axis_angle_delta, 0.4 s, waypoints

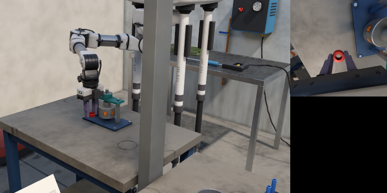R 758 119 92, 0 -1 -100, -100 0 0, 32. Base. Camera 1694 1130 651, -75 -58 -33, -62 78 4

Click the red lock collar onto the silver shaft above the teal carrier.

position: -1.6 -0.4 5.2; gripper: 2.3
